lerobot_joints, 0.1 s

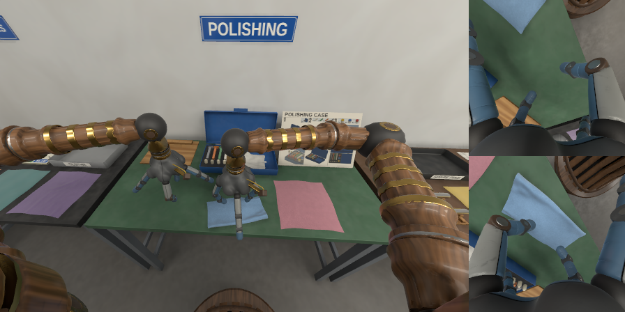R joints 26 91 -88 127 91 -92 4, 472 13 950, 1 -1 -100, -12 99 -1, 70, tips 0 -45 179, 146 0 158, 0 45 179, -146 0 158. L joints 65 96 -86 134 96 -89 81, 500 259 976, 1 1 -100, -98 -20 -1, 78, tips 0 49 179, 146 0 157, 0 -48 178, -145 0 158. Torso joints 240. Base. Camera 120 5 1492, 75 3 -66, 4 -100 0
{"right_j1.pos": 25.9, "right_j2.pos": 91.0, "right_j3.pos": -88.2, "right_j4.pos": 126.5, "right_j5.pos": 91.3, "right_j6.pos": -91.5, "right_j7.pos": 3.8, "right_grip.pos": 36, "right_thumb_x.pos": 0.0, "right_thumb_y.pos": -44.6, "right_thumb_z.pos": 178.7, "right_index_x.pos": 145.7, "right_index_y.pos": 0.0, "right_index_z.pos": 157.5, "right_middle_x.pos": -0.2, "right_middle_y.pos": 44.8, "right_middle_z.pos": 178.9, "right_ring_x.pos": -145.5, "right_ring_y.pos": 0.0, "right_ring_z.pos": 157.9, "left_j1.pos": 64.8, "left_j2.pos": 96.0, "left_j3.pos": -86.3, "left_j4.pos": 133.8, "left_j5.pos": 95.9, "left_j6.pos": -88.8, "left_j7.pos": 80.9, "left_grip.pos": 40, "left_thumb_x.pos": 0.0, "left_thumb_y.pos": 49.0, "left_thumb_z.pos": 178.8, "left_index_x.pos": 146.0, "left_index_y.pos": 0.3, "left_index_z.pos": 157.4, "left_middle_x.pos": -0.2, "left_middle_y.pos": -48.4, "left_middle_z.pos": 178.5, "left_ring_x.pos": -145.1, "left_ring_y.pos": -0.2, "left_ring_z.pos": 158.5, "t1.pos": 240.3, "forward.pos": 0.0, "left.pos": 0.0, "turn_left.pos": 0.0}

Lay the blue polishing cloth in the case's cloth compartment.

{"right_j1.pos": 26.0, "right_j2.pos": 90.5, "right_j3.pos": -88.9, "right_j4.pos": 126.6, "right_j5.pos": 90.6, "right_j6.pos": -91.3, "right_j7.pos": 3.2, "right_grip.pos": 36, "right_thumb_x.pos": 0.0, "right_thumb_y.pos": -44.1, "right_thumb_z.pos": 178.7, "right_index_x.pos": 145.3, "right_index_y.pos": 0.0, "right_index_z.pos": 158.2, "right_middle_x.pos": -0.4, "right_middle_y.pos": 45.4, "right_middle_z.pos": 178.5, "right_ring_x.pos": -145.8, "right_ring_y.pos": 0.0, "right_ring_z.pos": 157.6, "left_j1.pos": 64.8, "left_j2.pos": 96.0, "left_j3.pos": -86.3, "left_j4.pos": 133.8, "left_j5.pos": 95.9, "left_j6.pos": -88.8, "left_j7.pos": 80.9, "left_grip.pos": 40, "left_thumb_x.pos": 0.0, "left_thumb_y.pos": 48.7, "left_thumb_z.pos": 178.7, "left_index_x.pos": 146.1, "left_index_y.pos": 0.3, "left_index_z.pos": 157.3, "left_middle_x.pos": -0.2, "left_middle_y.pos": -48.0, "left_middle_z.pos": 178.4, "left_ring_x.pos": -146.5, "left_ring_y.pos": -0.3, "left_ring_z.pos": 157.5, "t1.pos": 240.2, "forward.pos": 0.0, "left.pos": 0.0, "turn_left.pos": 0.0}
